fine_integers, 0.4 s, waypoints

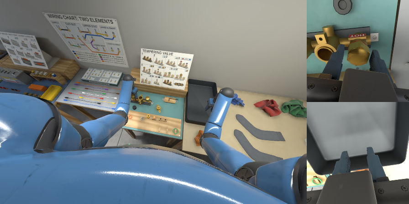R 530 -361 141, 0 0 -100, 0 -100 0, 36. L 578 295 82, 0 0 -100, 29 96 0, 52. Base. Head 11 60. Camera 96 12 882, 49 9 -87, 19 -98 0
52977,-36057,14146,-31407,9,47,3558,57775,29506,8190,4571,31067,3,5152,0,0,0,1883,10502

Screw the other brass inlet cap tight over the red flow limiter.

52984,-36060,14140,-31407,8,48,3558,57778,29534,8155,4609,31059,3,2952,-8,-6,0,1865,10500
